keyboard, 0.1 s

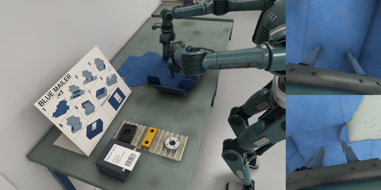R 64 685 1115, -5 99 -11, 40 12 91, 50. L 122 757 967, 8 98 20, 92 0 -40, 70. Base. Camera 773, -7 67 74, 99 11 0

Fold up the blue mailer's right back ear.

R> a3 f6 s5 k1 x20
